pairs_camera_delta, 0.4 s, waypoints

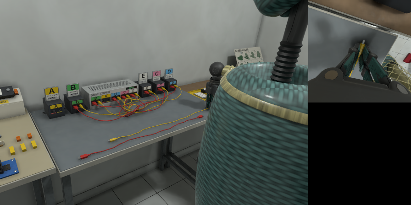R 346 21 1398, -5 91 42, 59 37 -72, 11. Base. Camera 598, 6 -91 -41

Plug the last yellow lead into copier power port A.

position x=-25 y=-40 z=-38 rotation rx=+0.4 ry=-5.5 rz=-2.5 grip=-11 | base forward=+0 left=+0 turn_left=+0.0
